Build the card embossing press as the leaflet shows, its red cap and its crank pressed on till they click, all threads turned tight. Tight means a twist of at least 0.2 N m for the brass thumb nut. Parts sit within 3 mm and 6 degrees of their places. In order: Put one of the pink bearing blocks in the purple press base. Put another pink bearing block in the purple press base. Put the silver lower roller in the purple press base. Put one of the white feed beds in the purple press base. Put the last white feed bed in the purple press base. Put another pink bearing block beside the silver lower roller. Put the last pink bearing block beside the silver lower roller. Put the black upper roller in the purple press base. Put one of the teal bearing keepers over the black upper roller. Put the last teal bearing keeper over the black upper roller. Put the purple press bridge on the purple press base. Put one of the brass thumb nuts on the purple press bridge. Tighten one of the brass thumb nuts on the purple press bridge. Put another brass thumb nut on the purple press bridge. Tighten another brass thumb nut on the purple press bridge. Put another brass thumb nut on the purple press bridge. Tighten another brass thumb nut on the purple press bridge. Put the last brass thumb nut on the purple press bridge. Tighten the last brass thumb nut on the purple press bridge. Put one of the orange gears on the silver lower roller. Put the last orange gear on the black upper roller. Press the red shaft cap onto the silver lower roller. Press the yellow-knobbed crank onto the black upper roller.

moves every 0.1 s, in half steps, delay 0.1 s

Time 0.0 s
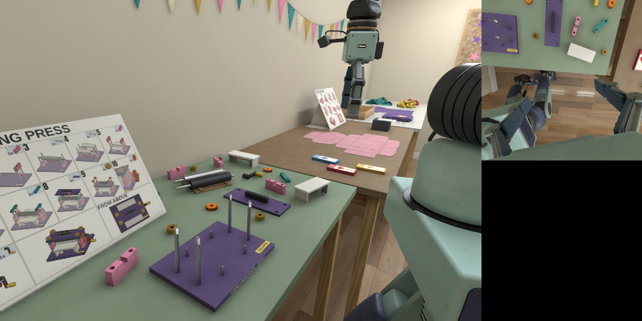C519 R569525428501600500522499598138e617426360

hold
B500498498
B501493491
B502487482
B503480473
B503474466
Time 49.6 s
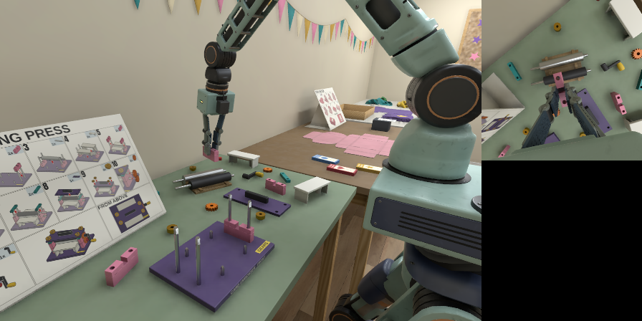C519 R478561461490599514579500561015e538441406

R505494389498490499500
R503494386498490499500
R505494387500490500500
R505492389500488500500
R503492386498488499500
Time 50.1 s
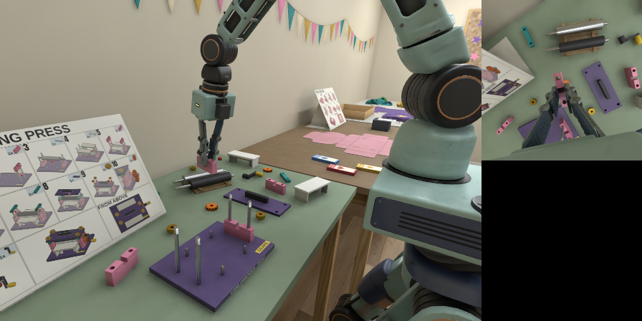C519 R479560431488598513573500569015e545433391

R503492388498490499500
R503490388501490498500
R503490388501490498500
R502490385498490499500
R502492385498488499500
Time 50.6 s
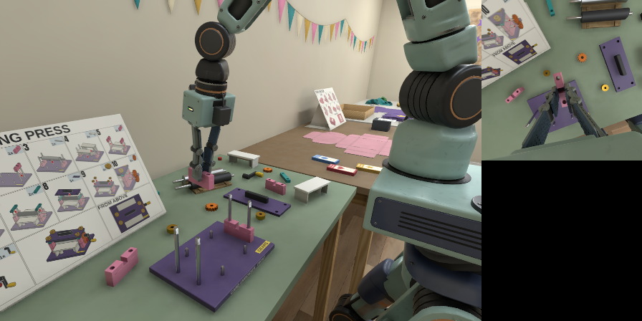C519 R480557397487598512565499576015e553428376

R503492386498488499500
R503494388500490500500e515498459
R503496388500490500500e511502457
R503500401498490499500e507504464
R503504415498492499500
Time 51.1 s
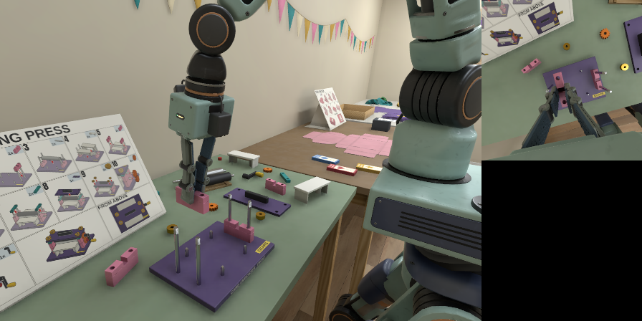C519 R480555370486598511558499582015e556428367

R502506440498494499500
R502508461
R499506483
hold
hold
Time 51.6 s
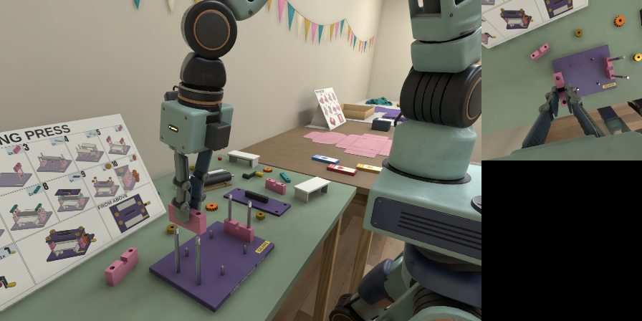C519 R480557358486599510555500584015e556429362

hold
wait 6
R499502502
R499504502500498500500
R497506503
R498512501
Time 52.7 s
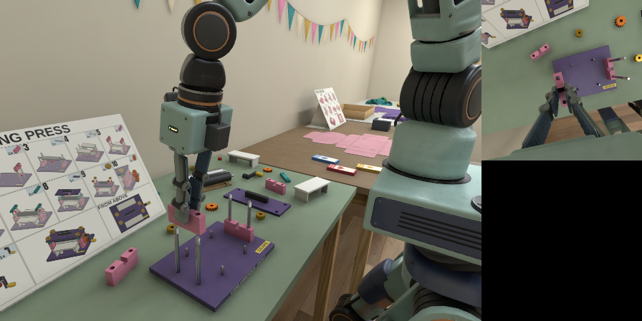C519 R480558358486599509554500584015e555429362

R500518500
R500518500
R500512500
R499506504
R500504506
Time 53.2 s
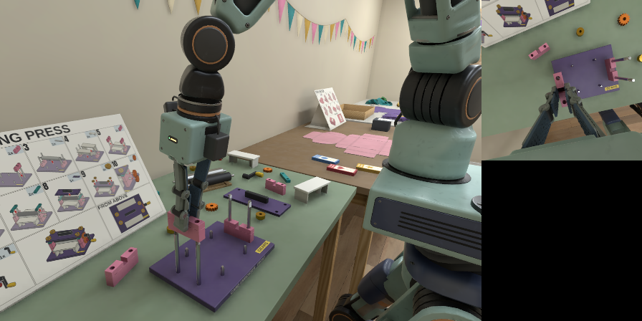C519 R480561359486599509554500584015e553431361

hold
R499500504
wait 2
R500506500
R501512496
R500514494
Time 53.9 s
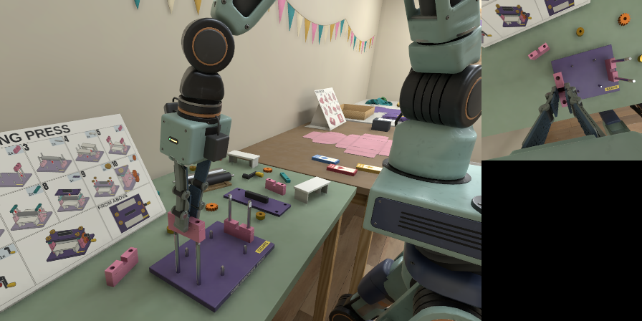C519 R480562359486599509554500584015e552431361

R499516496
R501526498
R501542498
R501570498
R501596498
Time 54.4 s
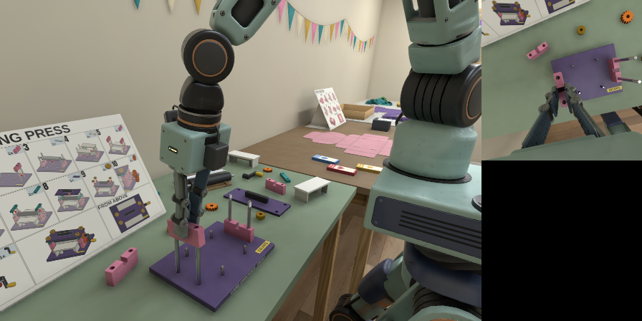C519 R479566359485598510554500584016e550433360

R501598498
R501594498
R501560498
R501522498
R501508498
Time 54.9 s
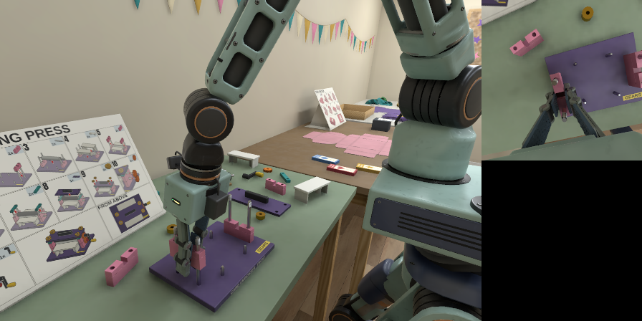C519 R480585359485598510554499584014e539443355

hold
hold
hold
R501502498500500500515
hold
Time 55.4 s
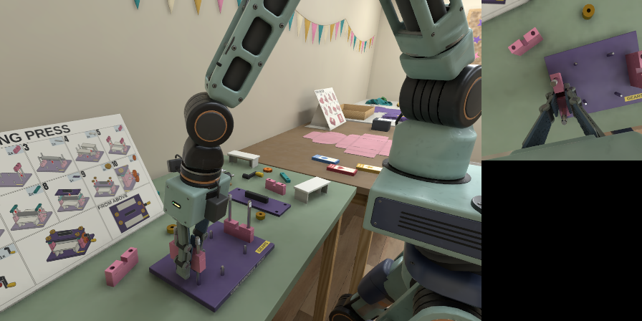C519 R480586359485598510554500584014e538443355

hold
hold
hold
hold
R500484500
